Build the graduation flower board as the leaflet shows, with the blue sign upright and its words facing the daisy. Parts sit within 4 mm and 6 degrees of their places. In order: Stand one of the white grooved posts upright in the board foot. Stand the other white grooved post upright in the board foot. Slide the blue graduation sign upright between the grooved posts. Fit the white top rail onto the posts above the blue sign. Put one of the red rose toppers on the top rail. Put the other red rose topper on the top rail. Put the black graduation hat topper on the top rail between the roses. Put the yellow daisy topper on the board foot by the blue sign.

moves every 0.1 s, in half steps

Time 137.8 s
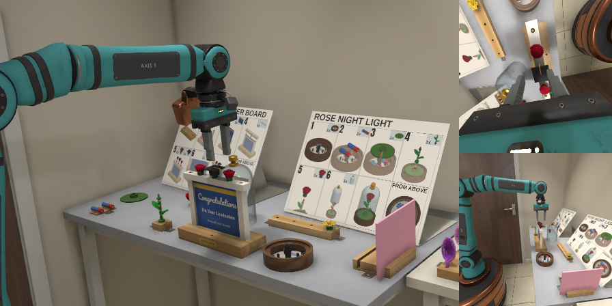C514 R488593607503600502431504428046

R624504483500472472500
R631522480489464463500
R630536478480460460500
R627546478473464460500
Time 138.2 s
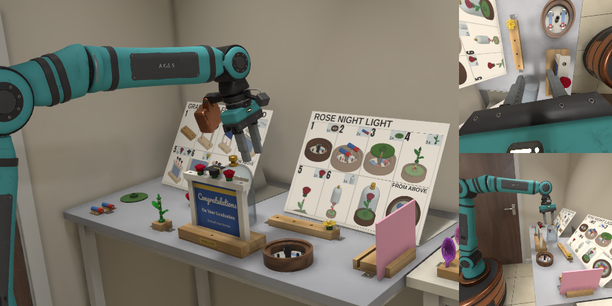C514 R510596605521598501447512416046

R624554479469468463500
R618562482468472464500
R605576488471474466500
R588590497476476470500
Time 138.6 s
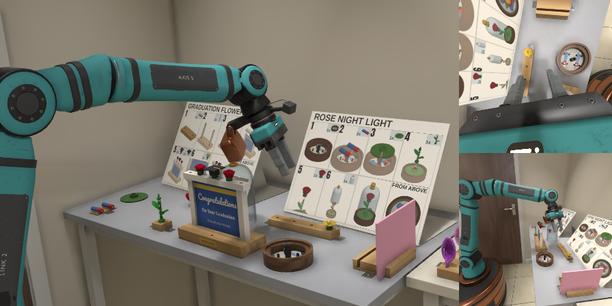C514 R531607602541591489465505407046

R570602507481480473500
R551614516486482477500
R531596518491486483500
R513560513
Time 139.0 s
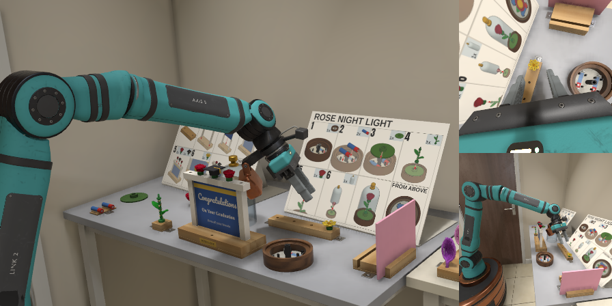C514 R541625604554583486476500403046

R502522504499496495500
hold
hold
hold
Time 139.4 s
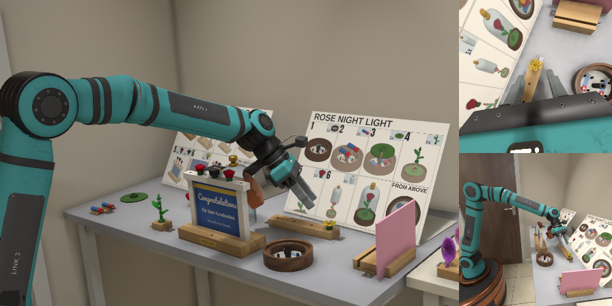C514 R542628604556582487477500403046

R516526496
R535550493
R544564489
R538556490
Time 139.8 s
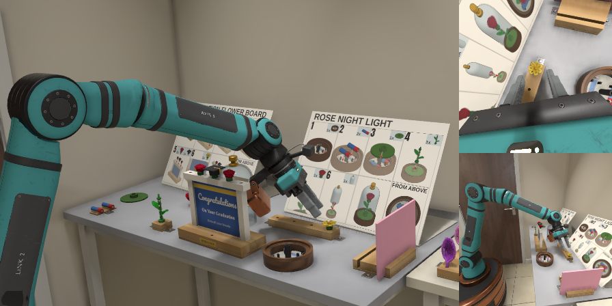C514 R547635603556582487477500403046

R529544490
R524536491
R516522496
hold
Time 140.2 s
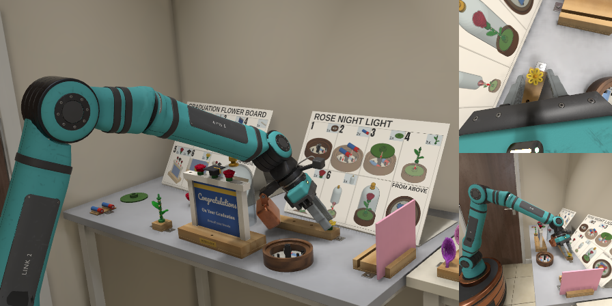C514 R551642602556582487477500403046

R500500500
R498496499500500500473
hold
hold
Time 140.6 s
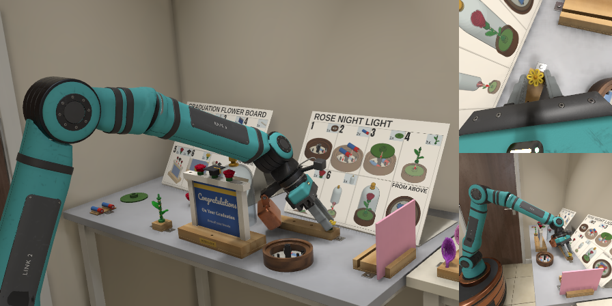C514 R552643602556582487477500403033

hold
hold
hold
hold
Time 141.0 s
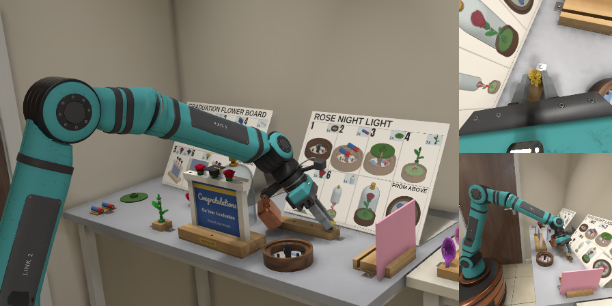C514 R552643602556582487477500403025

hold
hold
R498474499
R496450500500498500506
R490422501502498501500
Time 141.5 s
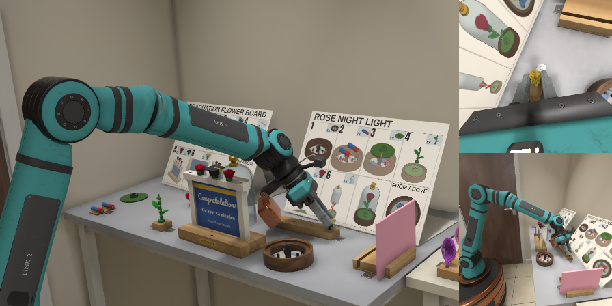C514 R552640602556582487477500403023

R481406500501496503500
R468388502500494507500
R456374504501490510500
R447368503500490512500
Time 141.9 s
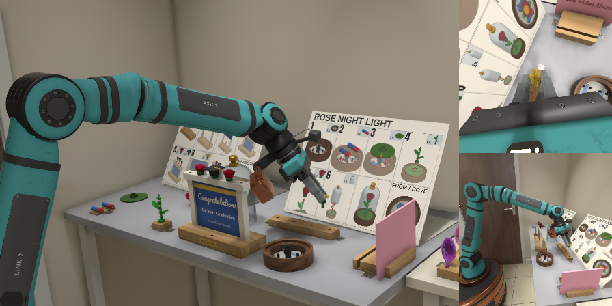C514 R547622602553584489481499402023

R441366502500488512500
R434372498501486510500
R423380492504482509500
R409394481506480506500
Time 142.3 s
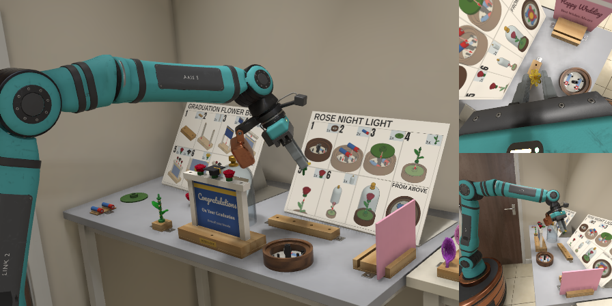C514 R536600602549587494489499401023

R394414471508476502500
R380438463509474501500
R372460461510472499500
R364482466512472500500
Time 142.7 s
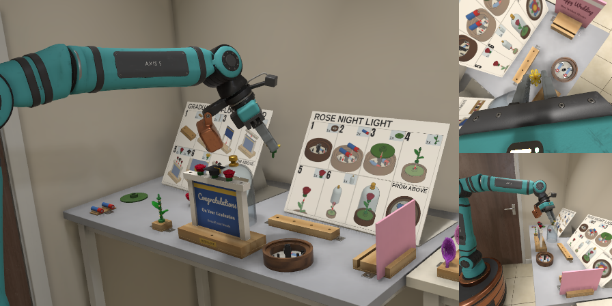C514 R517588597548587506504504400023

R359498474511474502500
R358512485510476506500
R358524492509476508500
R360538500508476510500
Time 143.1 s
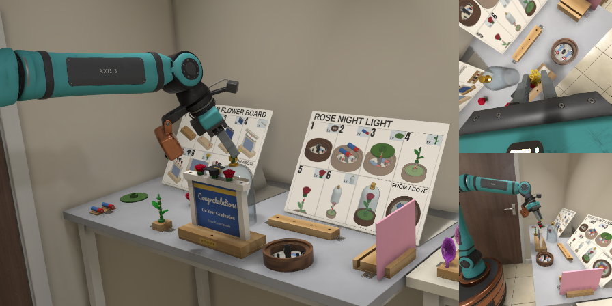C514 R493590593545587518519510402023

R367552509505474508500
R389576518503470502500
R418598523500468496500
R462618529497466489500
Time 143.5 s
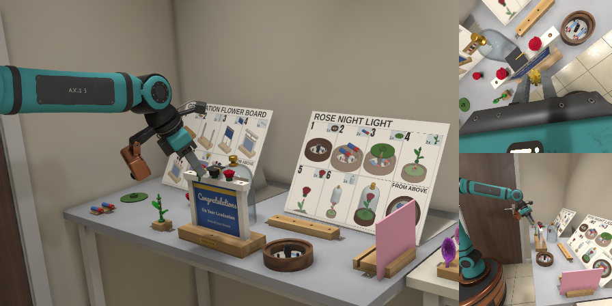C514 R474601596540587527535513407023

R498628531494466483500
R523628532493466480500
R532620528493470480500
R527602521494478483500
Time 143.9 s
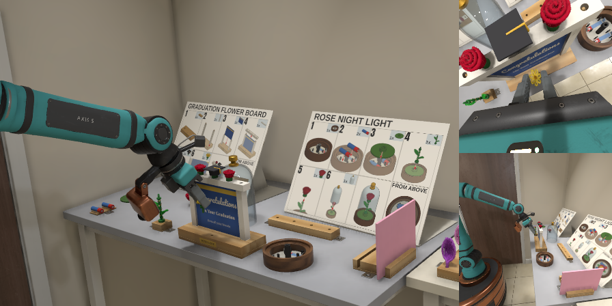C514 R475623601544584532553505416023

R520582514496484488500
R509550505
R503522502499496497500
hold
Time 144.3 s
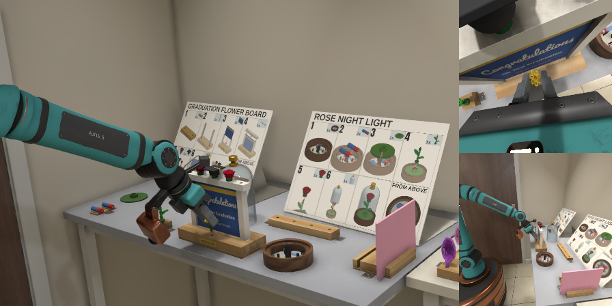C514 R478634603546582534559500420023

hold
hold
R501502498
R501504498
R501508498501500498500
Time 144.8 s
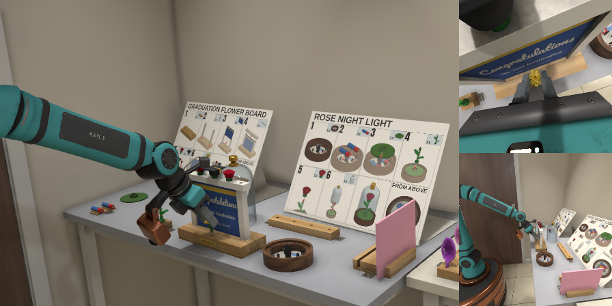C514 R478635603546582534559500420023

R500510500
R498512499
R498512499
hold
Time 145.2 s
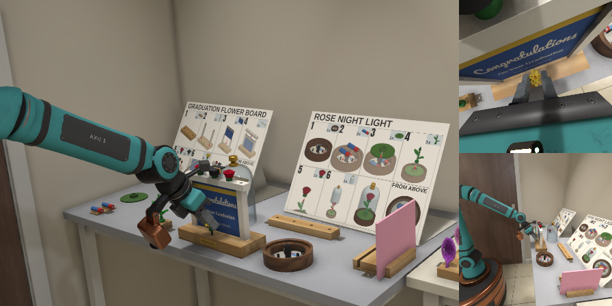C514 R478637603546582534559500420024

hold
hold
hold
R498504499
R498510499
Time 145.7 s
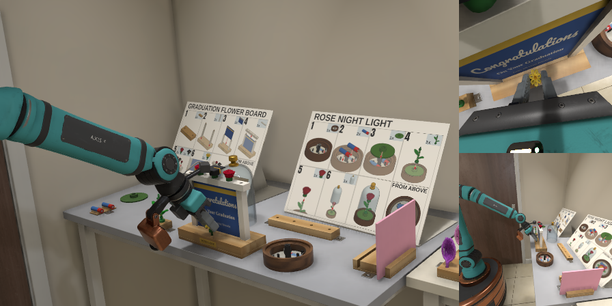C514 R478638603546582534559500420023

R498514499
R500512500
hold
R499502497
